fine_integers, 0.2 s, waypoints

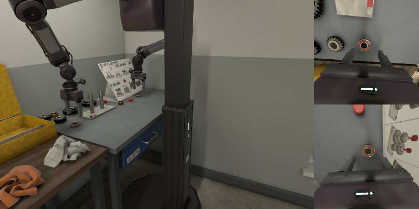R 352 -356 867, 0 1 -100, 100 0 0, 71. L 357 250 877, 0 0 -100, -100 0 0, 71. Base. Camera -446 890 1237, 43 -84 -32, -89 -45 -1
35205,-35616,86665,-22212,-22177,-83,7085,35722,24956,87673,22155,-22236,-25,7118,0,0,0

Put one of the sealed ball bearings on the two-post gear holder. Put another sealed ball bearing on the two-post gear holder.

35114,-35577,86710,-22227,-22190,-87,7085,35645,25009,87689,22155,-22236,-5,7118,1068,-230,1
